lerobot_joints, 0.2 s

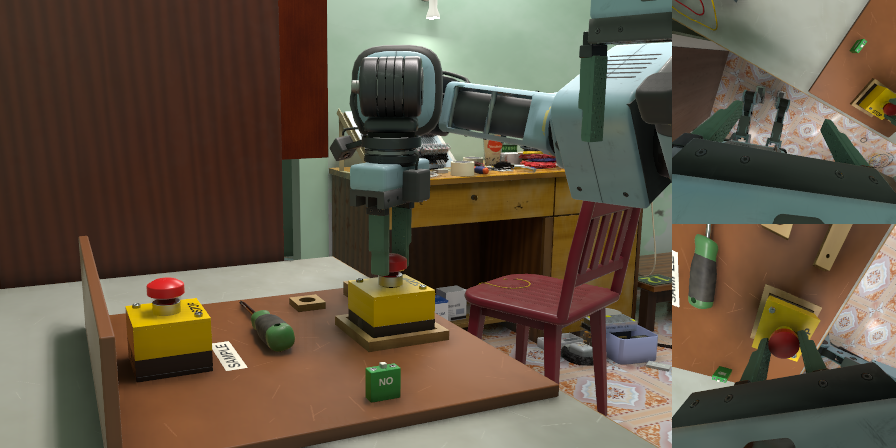R joints 8 96 36 131 100 -94 116, 368 -390 105, 0 0 -100, -95 -32 0, 38. L joints 149 1 -74 93 117 -103 99, 359 -69 275, 0 0 -100, 0 -100 0, 110. Torso joints 296. Base. Camera 936 244 312, -60 -78 -19, -79 61 -1
{"right_j1.pos": 7.8, "right_j2.pos": 96.0, "right_j3.pos": 36.2, "right_j4.pos": 130.6, "right_j5.pos": 100.5, "right_j6.pos": -93.9, "right_j7.pos": 115.7, "right_grip.pos": 35, "left_j1.pos": 149.5, "left_j2.pos": 0.9, "left_j3.pos": -74.3, "left_j4.pos": 93.3, "left_j5.pos": 117.0, "left_j6.pos": -103.0, "left_j7.pos": 99.1, "left_grip.pos": 100, "t1.pos": 295.9, "forward.pos": 0.0, "left.pos": 0.0, "turn_left.pos": 0.0}

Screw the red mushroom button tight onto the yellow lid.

{"right_j1.pos": 9.1, "right_j2.pos": 96.3, "right_j3.pos": 34.8, "right_j4.pos": 130.5, "right_j5.pos": 100.6, "right_j6.pos": -93.6, "right_j7.pos": 143.6, "right_grip.pos": 32, "left_j1.pos": 149.5, "left_j2.pos": 0.9, "left_j3.pos": -74.4, "left_j4.pos": 93.3, "left_j5.pos": 117.0, "left_j6.pos": -103.0, "left_j7.pos": 99.1, "left_grip.pos": 100, "t1.pos": 295.9, "forward.pos": 0.0, "left.pos": 0.0, "turn_left.pos": 0.0}
